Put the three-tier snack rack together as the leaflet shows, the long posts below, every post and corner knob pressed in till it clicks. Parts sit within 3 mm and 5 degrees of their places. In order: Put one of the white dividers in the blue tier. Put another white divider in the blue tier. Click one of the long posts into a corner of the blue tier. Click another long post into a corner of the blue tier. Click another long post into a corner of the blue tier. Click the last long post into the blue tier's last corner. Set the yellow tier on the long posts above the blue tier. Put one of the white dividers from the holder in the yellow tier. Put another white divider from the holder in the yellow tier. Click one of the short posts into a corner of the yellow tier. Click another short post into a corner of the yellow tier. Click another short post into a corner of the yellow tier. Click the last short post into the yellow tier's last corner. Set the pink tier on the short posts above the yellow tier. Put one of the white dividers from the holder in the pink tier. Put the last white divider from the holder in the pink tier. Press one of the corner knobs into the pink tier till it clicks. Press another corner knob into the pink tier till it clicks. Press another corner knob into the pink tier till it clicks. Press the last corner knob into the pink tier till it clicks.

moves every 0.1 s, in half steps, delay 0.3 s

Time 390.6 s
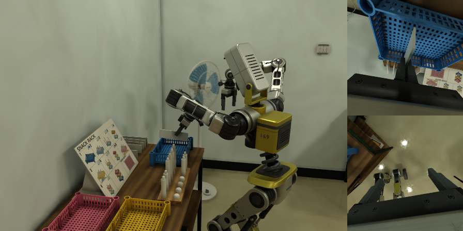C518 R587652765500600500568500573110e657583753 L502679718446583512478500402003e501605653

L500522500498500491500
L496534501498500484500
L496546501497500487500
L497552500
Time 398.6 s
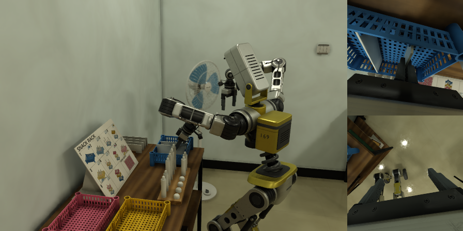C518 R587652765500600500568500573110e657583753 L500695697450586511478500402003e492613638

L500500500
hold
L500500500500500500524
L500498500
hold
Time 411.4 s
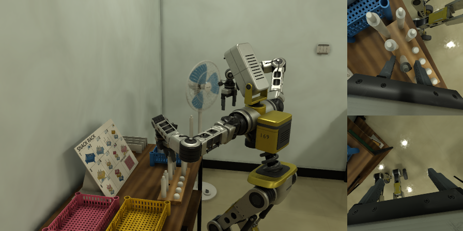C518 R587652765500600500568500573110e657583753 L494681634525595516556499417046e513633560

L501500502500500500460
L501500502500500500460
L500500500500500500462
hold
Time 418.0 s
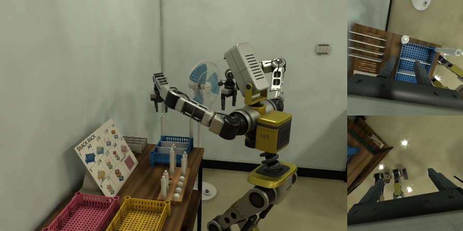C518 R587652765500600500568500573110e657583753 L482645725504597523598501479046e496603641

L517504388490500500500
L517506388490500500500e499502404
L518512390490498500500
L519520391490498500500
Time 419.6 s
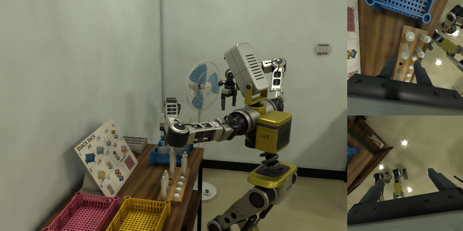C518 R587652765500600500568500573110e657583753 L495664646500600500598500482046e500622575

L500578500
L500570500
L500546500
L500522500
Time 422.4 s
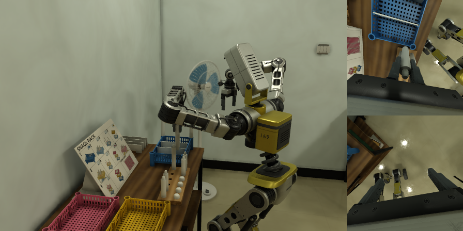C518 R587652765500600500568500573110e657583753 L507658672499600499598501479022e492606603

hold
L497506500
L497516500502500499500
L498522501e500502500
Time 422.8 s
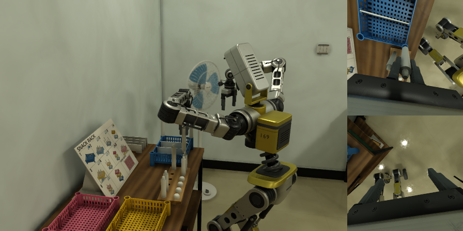C518 R587652765500600500568500573110e657583753 L512660672500600500598500479022e492606603

L498524501
L500524500
L500524497
L500524500
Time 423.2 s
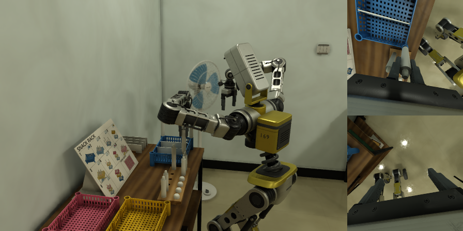C518 R587652765500600500568500573110e657583753 L511664672500600500598500479022e492607602

L500522500
L500520500
hold
hold
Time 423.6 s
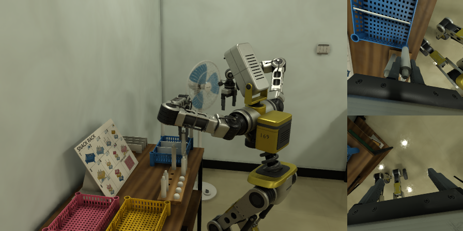C518 R587652764500600500568500573110e657583753 L511668672500600500598500479022e491608603

L497510500
L497500500500500500524
L499498498
hold
hold
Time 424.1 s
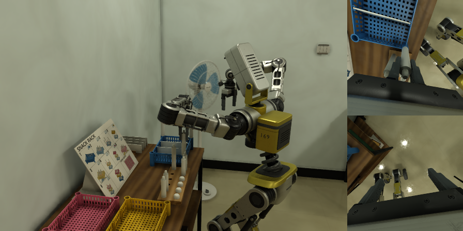C518 R587653765500600500568500573110e657584753 L511668672500600500598500479027e491608603

L500492503
L498454501
L498416497500502500500
L486420473500508500500
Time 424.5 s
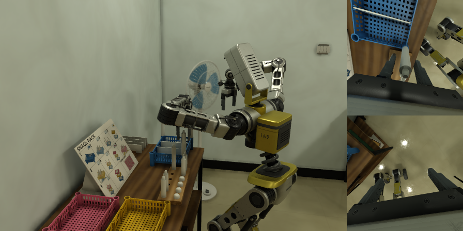C518 R587652765500600500568500573110e657583753 L511667672500600500598500479046e492608603

L471450449499516498500
L457492445499520498500e510524439
L450528453500520500500e509534447
L454556470500520500500e505536464
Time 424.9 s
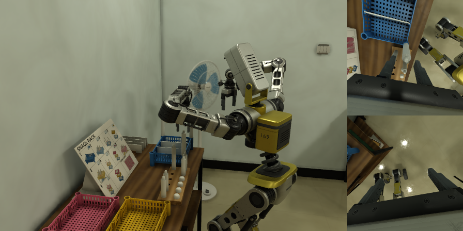C518 R587652765500600500568500573110e657583753 L509653668500600500597500474046e494606596

L465570487498518501500
L481546495498510501500
L494514499500504500500
L500500500
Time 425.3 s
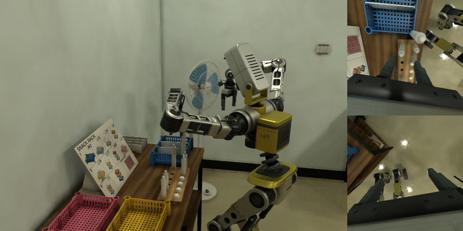C518 R587652765500600500568500573110e657583753 L499660660501600500592500460046e495613588

hold
L500506500
L500534500
L503564500
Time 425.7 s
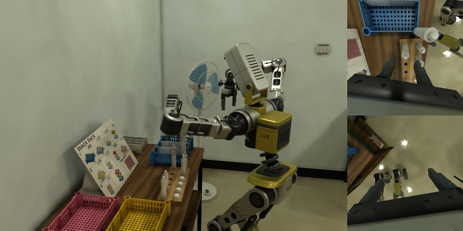C518 R587652765500600500568500573110e657583753 L497664659500600500590500457046e495614587

L502576499
L500572500501498502500
L500548500
L500522500500500500500
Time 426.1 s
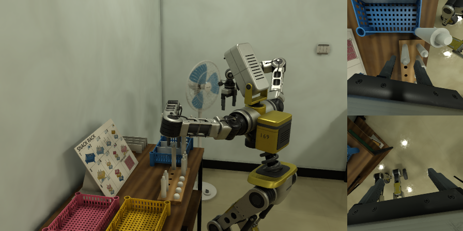C518 R587652765500600500568500573110e657583753 L498676659500600500590500457046e494618587

hold
hold
L500500500500500500460
L500500500500500500460
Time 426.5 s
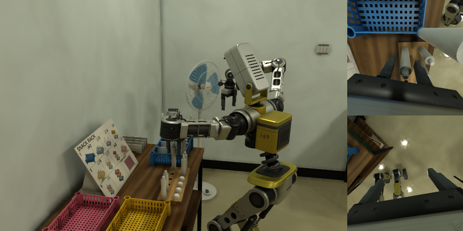C518 R587652765500600500568500573110e657583753 L498683659500600500590500457046e494620588

L500500500500500500471
hold
L500496500
L500472500
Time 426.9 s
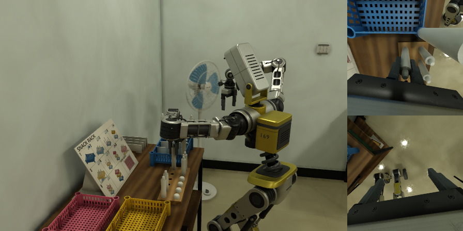C518 R587652765500600500568500573110e657583753 L497682659500600500590500457022e494620588

L497446502
L476434511e501470512
L451430525500502500500e497464525
L436436535e491472537
L429448543500502500500e488476547
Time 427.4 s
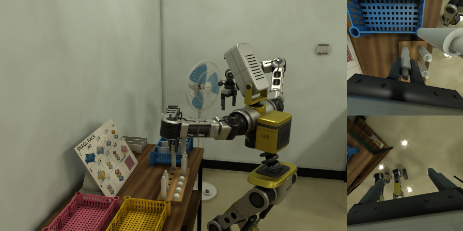C518 R587652765500600500568500573110e657583753 L497675660500600500590500457022e494617588

L428462551500504500500
L427474559
L428490564500502503500
L434504562500502503500
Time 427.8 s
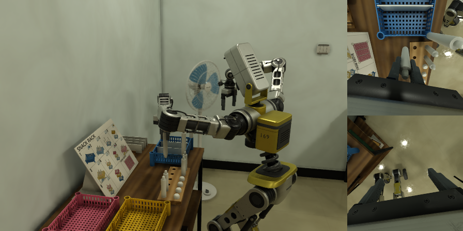C518 R587652765500600500568500573110e657583753 L482662668501600500590499456022e492611599

L460508539
hold
hold
L500500500
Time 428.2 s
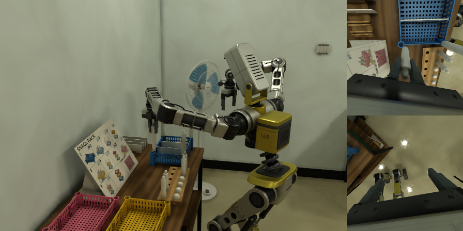C518 R587652765500600500568500573110e657583753 L468660681501600499589499454022e490610613

L498502501
L498510501
L498520501502500499500
L500524500
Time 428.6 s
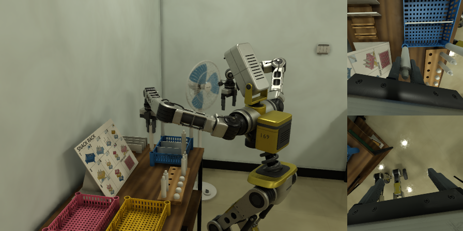C518 R587652765500600500568500573110e657583753 L467660682500600500589500454022e490610613

L500524500
L500524500
L500526500e500500500
L500526500e500502497
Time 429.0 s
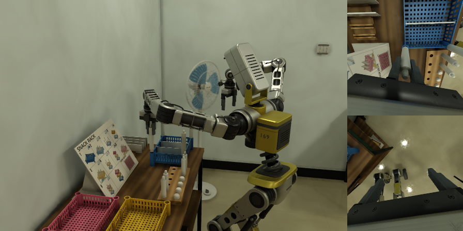C518 R587652765500600500568500573110e657583753 L467664682500600500589500454022e489612613

L501522502
L500524500
hold
hold
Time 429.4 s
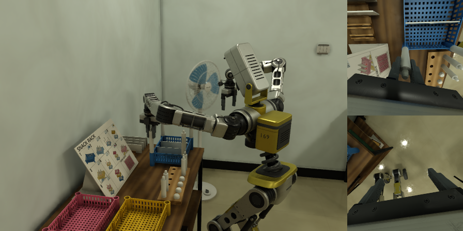C518 R587652764500600500568500573110e657583753 L467668682500600500589500454022e489612613

L500510500
L500502500500500500524
L500500500
hold
hold
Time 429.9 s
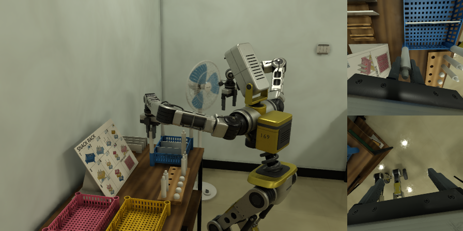C518 R587652765500600500568500573110e657584753 L467668682500600500589500454023e489612613

L500490500
L500452500
L498416494
L484428459500498500500
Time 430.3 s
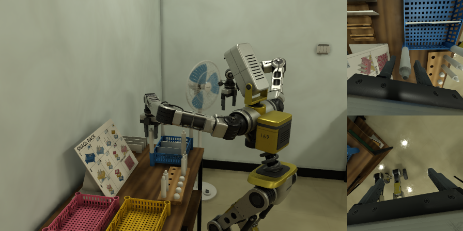C518 R587652765500600500568500573110e657583753 L467668682500600500589500454046e489612613

L470460422497496500500
L465482403496496501500
L468488401496496501484
L469496402496494501500e515508435
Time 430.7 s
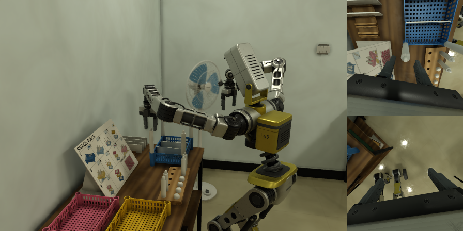C518 R587652765500600500568500573110e657583753 L465654676500600500589501455046e491609607

L471504401494494502500
L473512400494496502500
L475518400496496501500
L478526400496494501500
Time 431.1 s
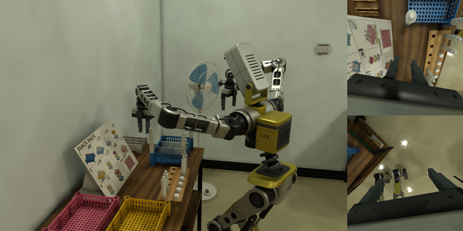C518 R587652765500600500568500573110e657583753 L457652654499600497591500459030e494611592

L479532402496494501500
L481534404496496501500
L482534405494496502500
L483534404494494502500
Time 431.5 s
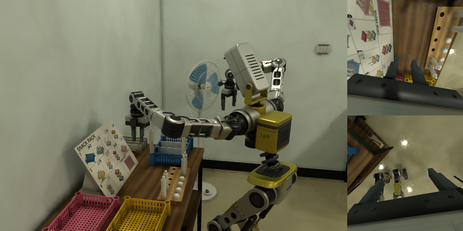C518 R587652765500600500568500573110e657583753 L452657632498600494593500462030e498619579

L482532402496494501500
L481530401496496501500
L481526401496496501500
L482526402497494502500
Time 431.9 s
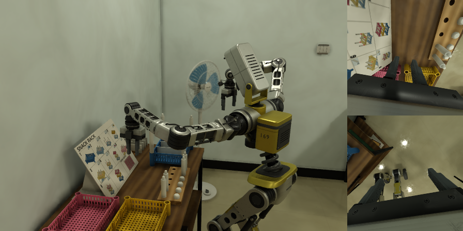C518 R587652765500600500568500573110e657583753 L448664610497600491594499466030e504627569

L482528402495494504500
L482532402494496502500
L483534404496496501500
L483536404497494502500e512518493
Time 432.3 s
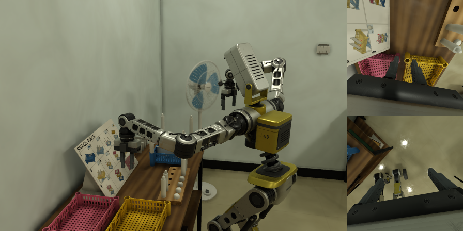C518 R587652765500600500568500573110e657583753 L444670588497599488595500470030e510632563

L485538405495494504500
L486540407494496502500
L486540404494496502500
L486542407497494502500
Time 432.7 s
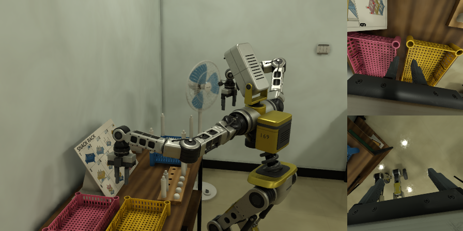C518 R587652765500600500568500573110e657583753 L440678567496599485596500473030e512635561

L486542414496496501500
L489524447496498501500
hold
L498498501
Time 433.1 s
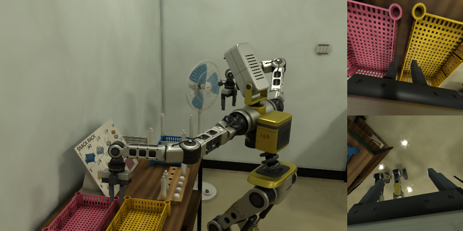C518 R587652765500600500568500573110e657583753 L437687546496598482597500477030e511634563

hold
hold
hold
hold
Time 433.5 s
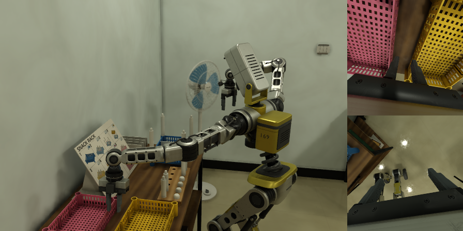C518 R587652765500600500568500573110e657583753 L437689541496598481597499477030e510633563

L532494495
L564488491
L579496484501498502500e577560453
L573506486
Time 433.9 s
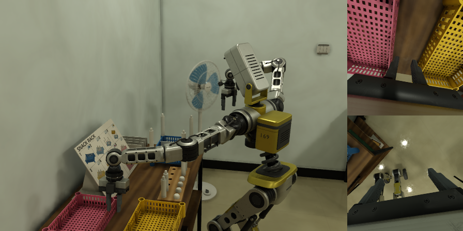C518 R587652765500600500568500573110e657583753 L437689542496598480597499477030e513635561

L545508493
hold
hold
hold
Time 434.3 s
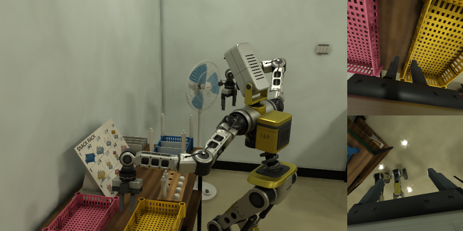C518 R587652765500600500568500573110e657583753 L453689539495598481598501478030e527645553

L502524499
L503550498499498498500
L503560498e504514502
L500554500
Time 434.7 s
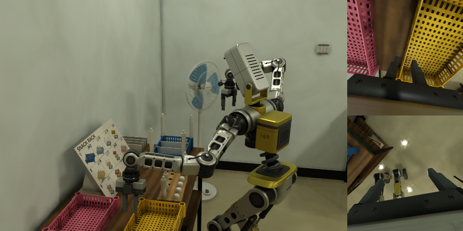C518 R587652765500600500568500573110e657583753 L453689539495598481597500478030e527645553

L498536501
L500516500
L500506500
hold
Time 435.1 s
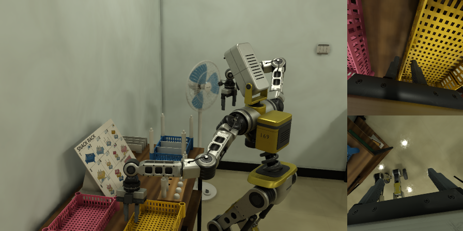C518 R587652765500600500568500573110e657583753 L454701538496598480598499479030e528647553

hold
L500498500500500500470
hold
hold
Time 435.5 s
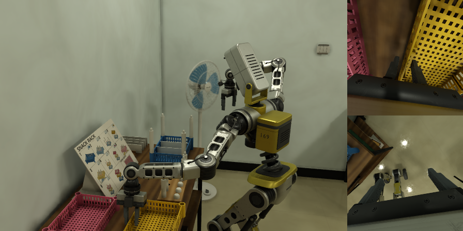C518 R587652765500600500568500573110e657583753 L453703538496598480598499479030e528647553

hold
hold
hold
L501480502
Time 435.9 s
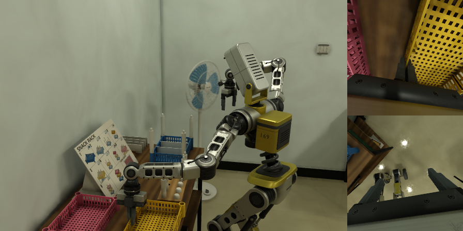C518 R587652765500600500568500573110e657583753 L453703538496598480598500479002e528647553

L497458502
L474438512
L450424524e450468524
L441420535
L446420545
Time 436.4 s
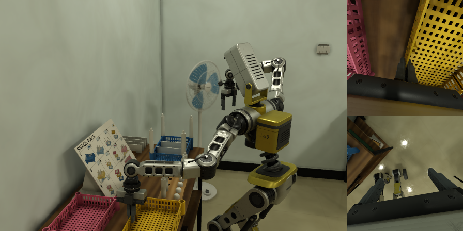C518 R587652765500600500568500573110e657583753 L453697539496598481598500479002e526644553

L453424554
L460430562
L468436573
L476440582
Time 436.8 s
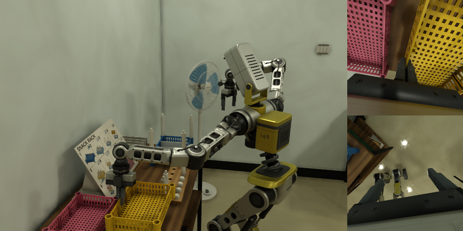C518 R587652765500600500568500573110e657583753 L441679547496598481598500479002e513635561

L483448589
L493454592
L501460596
L505464598
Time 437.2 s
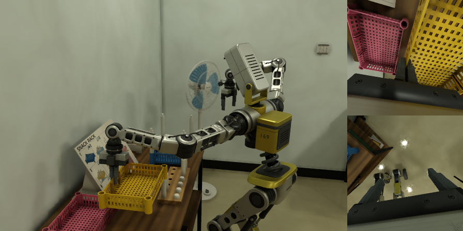C518 R587652765500600500568500573110e657583753 L434665564496598480598500479002e505628568

L509470599
L512472600e482474529
L516474599e483470531
L519474599
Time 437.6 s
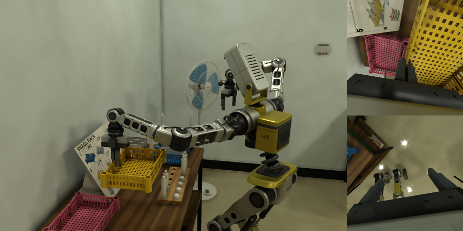C518 R587652765500600500568500573110e657583753 L434657586496598480598500479002e501623574

L522474600
L523474598
L523474598
L523472598
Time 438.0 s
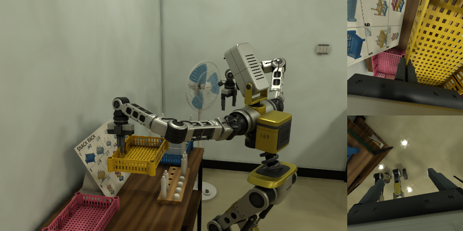C518 R587652765500600500568500573110e657583753 L438651608496598480598500479002e497617581

L525470597e486466557
L524468596e491454560
L524466596500500500500e498446565
L524466596e500456568
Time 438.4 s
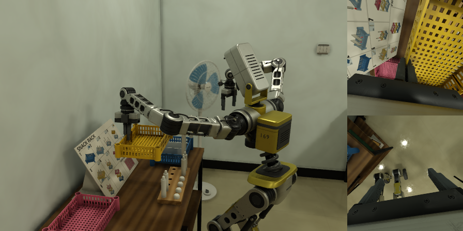C518 R587652765500600500568500573110e657584753 L443646630496598480598500479002e493611593

L527468596e499466574
L529472596e505466578
L531476595e510466578
L532478597e513474581
